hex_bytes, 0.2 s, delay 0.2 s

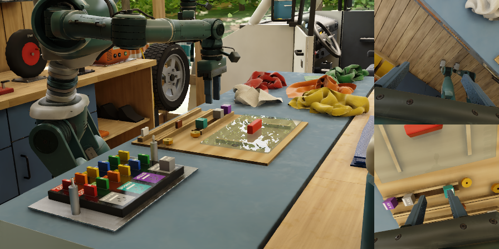R 69 324 1370, 0 100 0, -48 0 -88, 44. L 4 201 1916, 0 100 0, -3 0 -100, 110. Base. Camera 435, -1 29 96, 100 3 0

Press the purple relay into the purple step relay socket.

7A55BF86C8008008009A6800800800800800800000800800800
